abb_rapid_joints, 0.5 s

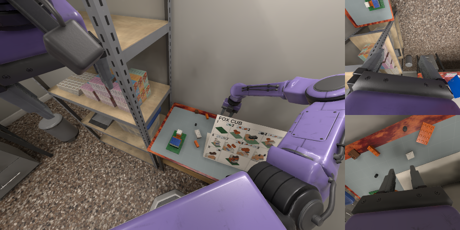R joints 140 59 0 88 -41 -60 -115, 457 -527 150, 0 1 -100, -78 -63 0, 41. L joints 161 27 78 98 87 135 -135, 327 79 621, 26 14 -96, -45 89 1, 94. Torso joints 826. Base. Camera 121 -26 756, 59 -21 -78, -34 -94 0
T_ROB_R: MoveAbsJ [140.0,59.1,0.2,88.3,-41.4,-59.7,-114.9], vmax, fine, tool0;
T_ROB_R: g_MoveTo 40.8;
T_ROB_L: MoveAbsJ [160.6,26.6,78.4,97.6,87.3,134.8,-135.4], vmax, fine, tool0;
T_ROB_L: g_MoveTo 94.0;
Set_torso [825.9];
Set_base [0.0,0.0,0.0];

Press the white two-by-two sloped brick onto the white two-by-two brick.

T_ROB_R: MoveAbsJ [117.7,64.0,11.4,80.7,-47.8,-48.8,-134.5], vmax, fine, tool0;
T_ROB_L: MoveAbsJ [160.7,26.6,78.4,97.5,87.2,134.9,-135.5], vmax, fine, tool0;
Set_base [-0.1,0.0,0.0];
